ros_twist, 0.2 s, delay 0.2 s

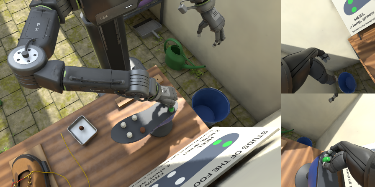R 541 -38 195, -1 -2 -100, 37 93 -2, 11, tips 12 28 103, 20 52 105, 5 51 103, -8 34 52, -18 33 47. L 449 206 286, 1 -1 -100, -95 -32 0, 53, tips 13 -7 104, 20 -72 106, 5 -72 105, -8 -34 55, -18 -33 50. Base. Camera 762 -246 864, -39 20 -90, 52 86 -4

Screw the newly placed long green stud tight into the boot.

right_twist: {linear: {x: 0.002, y: 0.001, z: 0.004}, angular: {x: -0.01, y: 0.00, z: -1.92}}
right_gripper: {position: 0.000}
right_thumb: {thumb_x: 0.000, thumb_y: 0.000, thumb_z: 0.000}
right_index: {index_x: 0.000, index_y: 0.000, index_z: 0.000}
right_middle: {middle_x: 0.000, middle_y: 0.000, middle_z: 0.000}
right_ring: {ring_x: 0.000, ring_y: 0.000, ring_z: -0.005}
right_little: {little_x: 0.004, little_y: 0.005, little_z: -0.007}
left_twist: {linear: {x: 0.002, y: 0.002, z: -0.001}, angular: {x: 0.00, y: 0.00, z: 0.00}}
left_gripper: {position: 0.053}
left_thumb: {thumb_x: 0.000, thumb_y: 0.000, thumb_z: 0.000}
left_index: {index_x: 0.000, index_y: 0.000, index_z: 0.000}
left_middle: {middle_x: 0.000, middle_y: 0.000, middle_z: 0.000}
left_ring: {ring_x: 0.000, ring_y: 0.000, ring_z: 0.000}
left_little: {little_x: 0.000, little_y: 0.000, little_z: 0.000}
cmd_vel: {linear: {x: 0.000, y: 0.000}, angular: {z: 0.00}}
